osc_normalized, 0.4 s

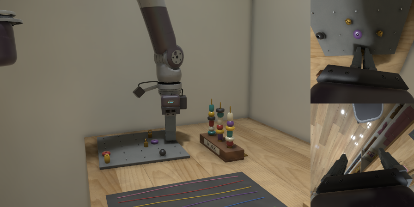R 326 -126 221, 0 0 -100, 0 100 0, 94. L 235 577 24, -1 -1 -100, -49 87 0, 11. Base. Camera 590 -124 291, -49 85 -21, 87 49 -4

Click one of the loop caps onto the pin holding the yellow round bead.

[0.000, 0.000, 0.000, 0.000, 0.000, 0.000, -1.00, 0.008, 0.002, 0.089, 0.000, 0.000, 0.000, 0.99, 0.000, 0.000, 0.000]
